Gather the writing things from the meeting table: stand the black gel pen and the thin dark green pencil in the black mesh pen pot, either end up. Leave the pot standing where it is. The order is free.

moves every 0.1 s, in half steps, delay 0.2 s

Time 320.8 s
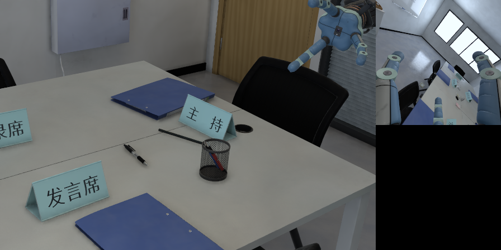C525 R574586536448509415415482550142t500418647i571541647m429541647e684548571

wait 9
R498502501499500498500t500501500i499500500m501500500
R487510509499504488500t500512500i490494500m510494500
R471520518497510478500
R452532529497514468500t500510499i491495499m509495499
R440542540499518461500t500507499i491495499m509495499
R428554551502522457500t500506500i490495500m510495500
R418564558506528457500t500505500i490494500m510494500
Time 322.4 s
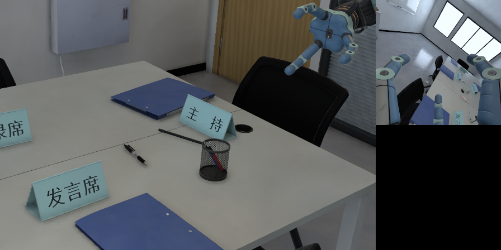C525 R568590540444516418417496556123t500430647i560535647m440535647e680548572

R416568562511532460500t500506500i489494500m511494500
R420568567517534466500t500507500i490494500m510494500
R425568568520538473500t500508500i490494499m510494499
R427568566522540479500t500509500i490494495m510494495
R433564565526540484500t500509500i490494491m510494491
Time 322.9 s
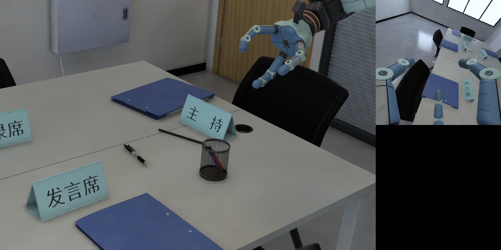C525 R546608556437544436437520576093t500441646i545526647m455526647e663550575

R435564568527540490500t500509500i488493488m512493488
R438564568528538495500t500512495i490494491m510494491
R438568571527534496500t500512491i490494495m510494495
R437570574522530497500t500512488i492495498m508495498
R436574580519528496500t500512491i495497499m505497499
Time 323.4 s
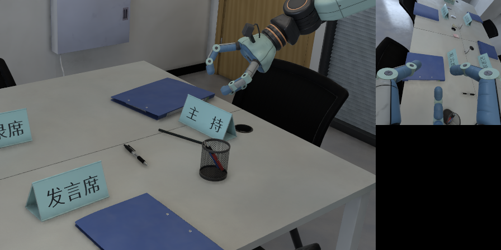C525 R527627576427563474471507595056t500456645i527516634m473516634e650554577

R439576583517524496500t500509495i497498500m503498500
R441576583515520497500t500506498
R443578585513516498500t500505499
R446576583512514496500t500504500
R447578584509512496500t500498500i497499498m503499498
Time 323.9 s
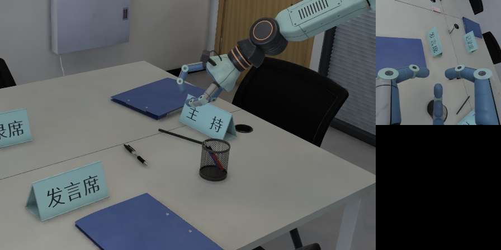C525 R509647599427569502494491599032t500473633i520511633m480511633e629564582

R447578581509508496500t500502500i499500500m500501500
R452580581508506494500i500501500
R456578576505506494500i501501501m499500501
R459580573505506494500
R462580571507506493500
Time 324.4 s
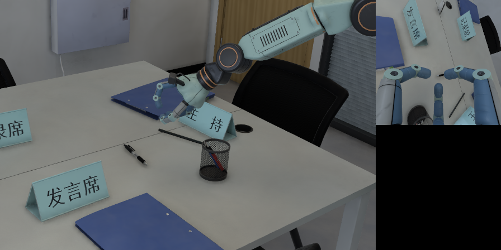C525 R495668622432572514503483599028t500477632i518511632m481511632e610582592

R466580566507506490500
R470578558507506490500
R473578551507506490500
R477576543509506491500
R484568533509508491500
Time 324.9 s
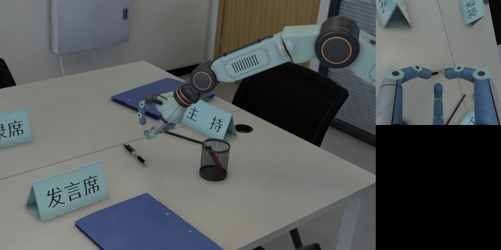C525 R484690641439576522507478597028t500478632i519511633m481511633e597607602

R491554521508508494500
R494542512507506495500
R496532508505506497500
R496518505
R498506501
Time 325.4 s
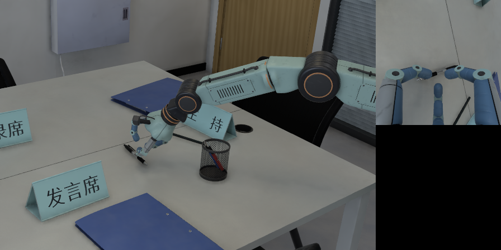C525 R480706649447579531512471595028t500478632i519511633m481511633e592630606

R500502500
hold
hold
hold
R500502500
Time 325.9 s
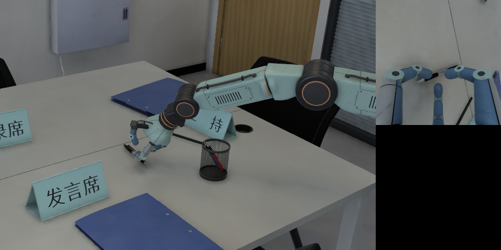C525 R480709650448579533513469594028t500478632i519511633m481511633e592634606

R502506499
R502510499
R500510497
R500512497
R500512497
R502512499
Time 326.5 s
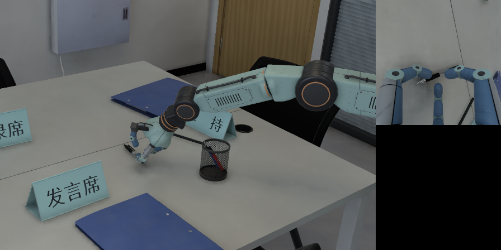C525 R480711650448579533513469594028t500478632i519511633m481511633e592635606

R500512500
R500512500
R500512500
R500510500
R500510500
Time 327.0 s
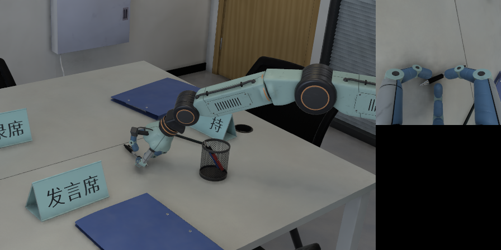C525 R480714649448579533513469594028t500478632i519511633m481511633e591637606

R500512500
R500512500
R500512500
R500500500
hold
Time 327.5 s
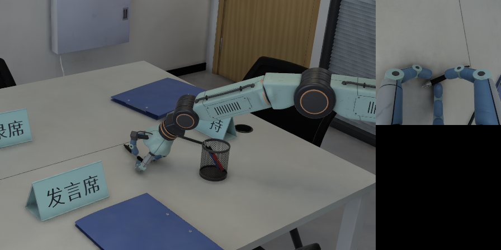C525 R480717649448579533513469594028t500478632i519511633m481511633e591640606

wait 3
R500500500
Rt500502501i498498500m502499500
R500502500t500504501i496497500m505498500
R500504500t500505500i496497500m505498500
R500504500t500505500i495497500m505497500
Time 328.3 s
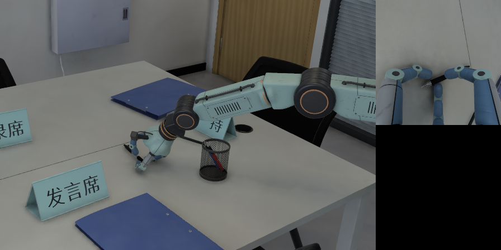C525 R480717649448579533513469594027t500479633i518511633m481510633e591639606

R500506500t500504500i495497500m505497500
Rt500504500i495497500m502498500
Rt500504500i496498500m499500500
Rt500501499i498499499m503498498
Rt500502497i496498496m507495495
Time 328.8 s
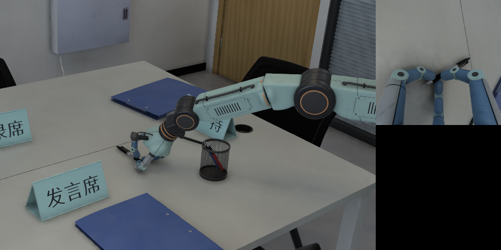C525 R480718649448579533513470594012t500485633i511506633m488508634e591640606

Rt500504496i493496494m510493493
Rm509493493
Rt500505497i496498498
R500488500497504502500i499500500m508492493
R501468502493506505500t500506496i500500501
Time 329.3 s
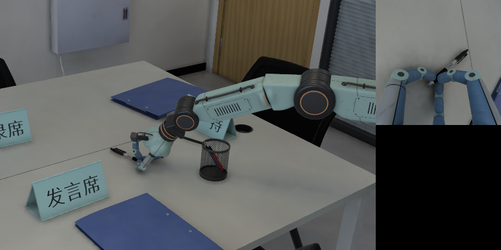C525 R480718649448579533513469594007t500486632i506503629m489508633e591640606

R504442502487512506500t500504497i502502503m506493494
R510424500477520509500i503502503m505493494
R517412500465528510500i502502503
R527406500456534511500i500500501m505492494
R534408500448540513500t500505497i498499499m506492494
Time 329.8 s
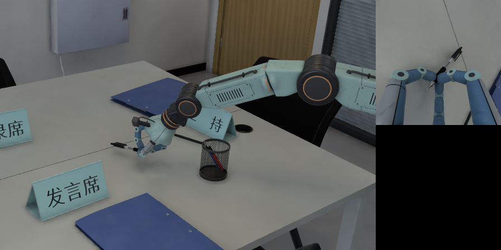C525 R481707649447580529524481595007t500486632i507504630m490508633e592628606

R543410502442542512500t500506496i497498498m506491493
R550418501438542510500
R554424501435544509500m507491493
R559432500434542507500
R565436498433540506500i498499499
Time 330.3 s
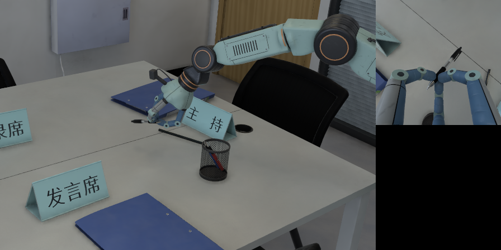C525 R492683649445583509556529577007t500486632i507504630m490507632e601603610

R570442499433540506500
R576444500432538504500
R580452499435534505500
R582460498441532503500
R581468497450528501500i499500500m507490492
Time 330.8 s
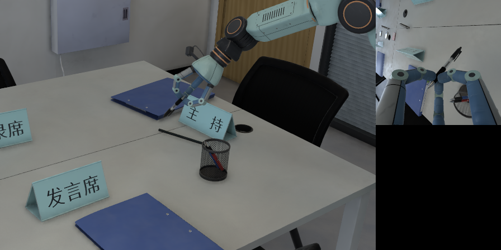C525 R510665648437576481573565520007t500486632i507504630m490507632e615584614

R574480497461522501500
R559492497474516499500
R545504498485508496500
R528510498492504496500i501500502m506490493
R512508499t500505497i503501503m504492495
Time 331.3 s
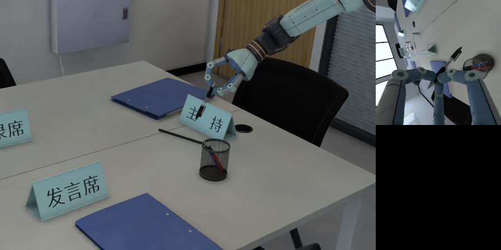C525 R531658647429564469571566474007t500486632i507504630m490507632e627573614

Rm505492494
R500502500499498498500t500505496i502501501
Ri500501500
hold
hold
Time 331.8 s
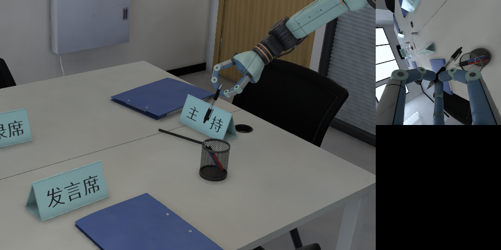C525 R534659646430564468572563471009t500486632i509505632m490507633e628572615

R505500494499502498500
R511498485498506497500
R518496477493512497500
R520496473489516495500
R519498474485520493500i500499500m504493495
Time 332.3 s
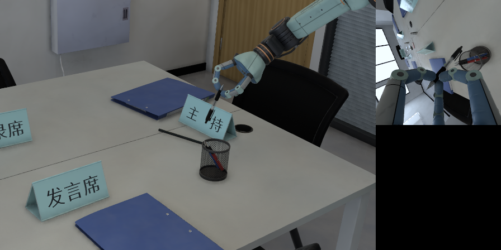C525 R535659645430564468572562469009t500486632i509505632m490507632e628571613

R515500477484522492500
R513502484483524490500
R511502487483524490500
R510504490484522492500t500506496i498499499m505492494
R509508491485520493500
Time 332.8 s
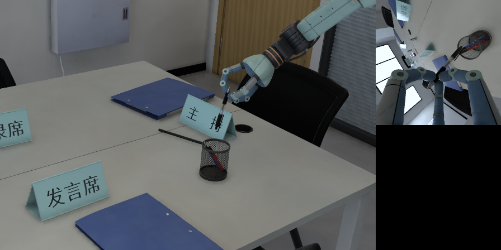C525 R540659639429565474567552447009t500486632i509505632m490507632e632565607

R505512494485520493500i499500499m504493495
R505514497487520492500t500505497
R503518498488516494500
R503524498489516495500
R503530500493512497500
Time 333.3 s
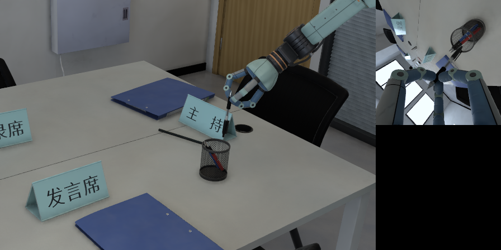C525 R542662637429567479558539428008t500486632i508505631m490507632e634564604

R500534500496506498500
R500536500
R499538498
R500542497
R500546497
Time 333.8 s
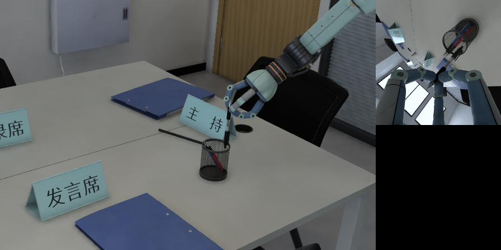C525 R543670637429567481552533421008t500486632i508505631m490507632e630567606

R499552498t500506496i501499501
R499550498
R499544498i501499501
R500538500t500505496
R500530500
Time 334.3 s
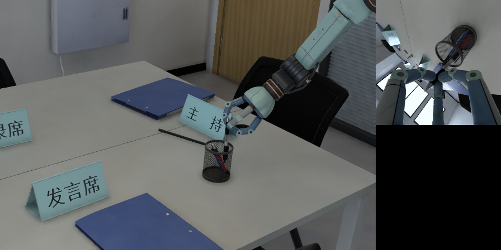C525 R542682636429567480552533421009t500486632i508504631m489506632e624573610

R499524498
R500514497
R500504500
R500500500
hold
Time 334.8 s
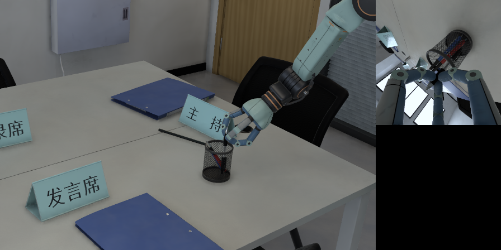C525 R542690636429567481552533421009t500486632i509504631m489506632e620577612

Rt500505497m505495496
R500498500t500502498m502498498
Rt500499500m499500500
R500498500t500497500i502501500m498501500
Rt500496500i504503500m496502500
hold
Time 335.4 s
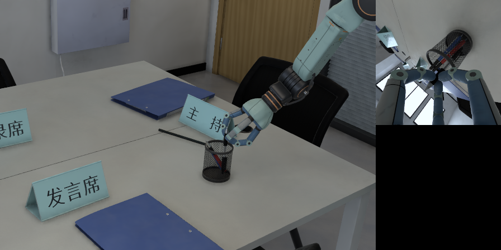C525 R542690636429567481552533421010t500485632i509504631m488507632e620577612

Rt500499500i505503500
Ri504503501
Rm499501500
Rt500500501
R501494504
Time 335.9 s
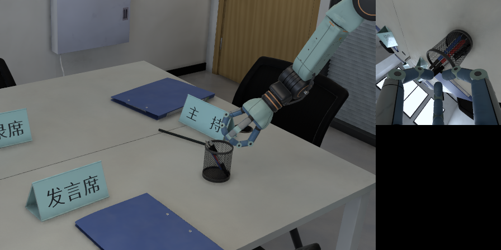C525 R542690636429567481552533421020t500482632i515508632m484509632e620577612

R501478512502502503500
R497466527505504507500
R487464554507506507500
R478470577515500507500t500496500i503502501m497502501
R473482583526482501500
R472494581538466495500i503502500m498501500
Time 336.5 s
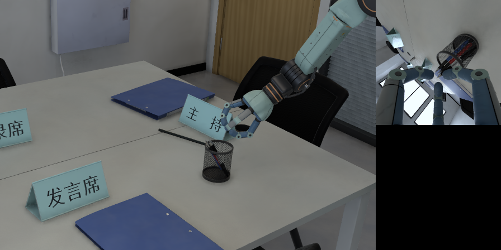C525 R541683643426565485549537421021t500482633i516509632m484509632e623575613

R473502573546458489500
R476506559550454484500
R478510552551452481500
R479514549552452480500
R479518547553450477500
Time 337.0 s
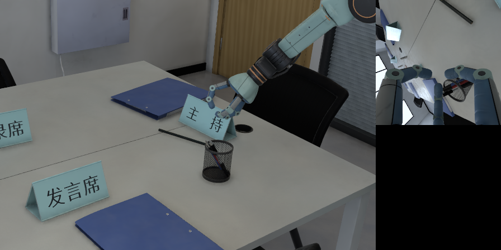C525 R534682663435575487572556458028t500478633i519511632m482511633e621582622

R482522540551450476500
R482528540553450475500
R482532537554450472500
R483536534552452470500
R483542534552452470500
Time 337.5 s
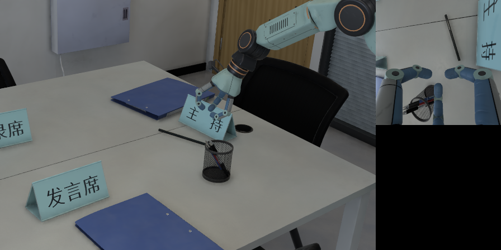C525 R529688676456590502587543523028t500478633i519511632m481511633e614592625

R485548530550454470500
R487556526544458469500
R489560523536462472500
R493558517527472479500
R495552511518482487500
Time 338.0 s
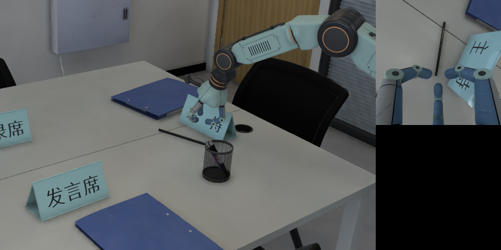C525 R525700686476592530571496570028t500478633i519511632m481511633e605606623

R497540507510492493500
R498524504
R498510501
R502504499500500500500
hold
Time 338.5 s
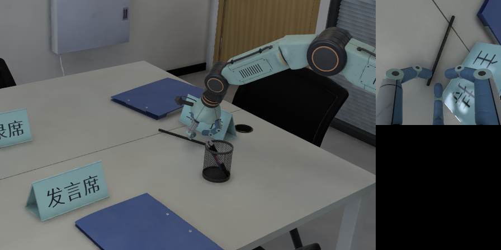C525 R523711690481590540559478578028t500478633i519511632m481511633e601618623

R500500500
hold
R500502500
R500506500
R500510500
R501512502
